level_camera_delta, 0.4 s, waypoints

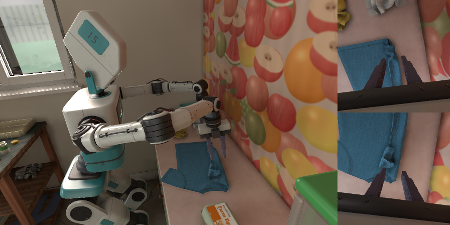R 181 574 727, 14 99 0, 99 -14 0, 44. L 182 575 965, 17 99 0, 99 -17 0, 44. Base. Camera 701, -3 43 90, 100 8 0

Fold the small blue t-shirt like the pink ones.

R494530500500499504510 L504530505499500507500 B500500500
